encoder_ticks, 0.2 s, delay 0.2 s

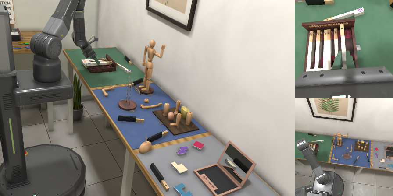R joints -37 49 123 -135 32 -9, 438 234 63, 61 -1 -80, -2 -100 0, 11. Torso joints 521. Base. Camera -211 -1418 799, 48 73 -48, 86 -49 13
1633,2606,3452,511,2409,1944,11,521,0,0,2048

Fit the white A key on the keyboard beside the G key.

1635,2627,3447,492,2420,1966,0,521,0,0,2048
